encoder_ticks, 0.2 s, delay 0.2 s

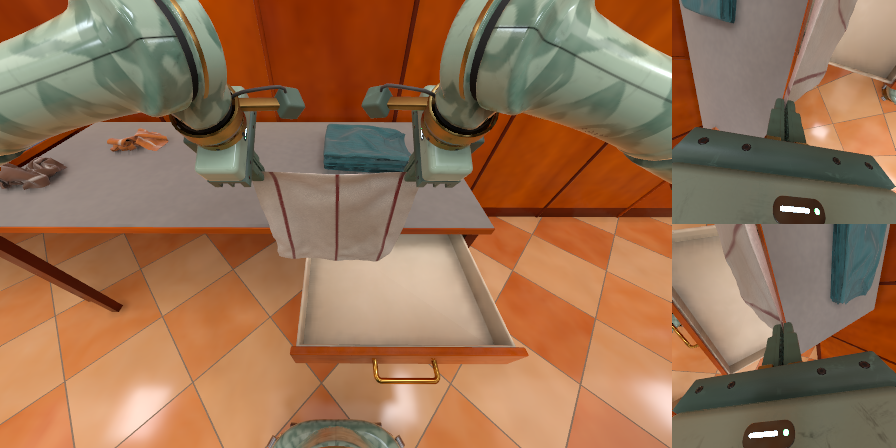R joints 106 36 -71 123 122 -131 40, 491 -127 1071, 50 0 -87, 87 -1 50, 3. L joints 109 38 -75 123 119 -125 36, 494 131 1070, 51 0 -86, -86 -1 -51, 2. Torso joints 254. Base. Head 0 48. Camera 181 -1 1287, 67 0 -74, 0 -100 0
3255,2453,1242,3446,3435,562,2504,3,3291,2475,1197,3448,3406,626,2457,2,254,0,0,2048,2048,2592

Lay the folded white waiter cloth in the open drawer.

3255,2451,1241,3444,3435,561,2505,5,3290,2477,1198,3448,3406,627,2455,0,254,-1,-63,2049,2047,2592
